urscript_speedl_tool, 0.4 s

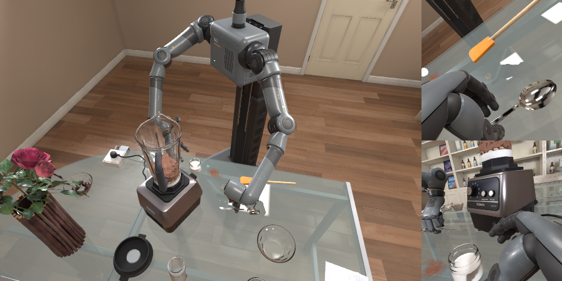R -138 962 850, 69 63 -36, -28 -22 -93, 86, tips 17 -4 124, 28 98 125, 6 98 125, -17 98 121. L 130 1013 574, 0 96 -26, -14 -26 -96, 23, tips 17 -27 124, 25 -66 124, 6 -66 125, -13 -40 67. Camera 1035, 1 71 71, 100 -1 0

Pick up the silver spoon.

speedl(in_tool([0.000, 0.000, 0.001, 0.00, 0.00, 0.00]), a=5) # right
rq_move(26) # right
set_thumb([0.000, 0.000, 0.000]) # right
set_index([0.000, 0.000, 0.000]) # right
set_middle([0.000, 0.000, 0.000]) # right
set_ring([0.000, 0.000, 0.000]) # right
speedl(in_tool([0.001, -0.001, 0.004, 0.00, 0.00, 0.00]), a=5) # left
rq_move(194) # left
set_thumb([0.000, 0.000, 0.000]) # left
set_index([0.000, 0.000, 0.000]) # left
set_middle([0.000, 0.000, 0.000]) # left
set_ring([0.000, 0.000, 0.000]) # left
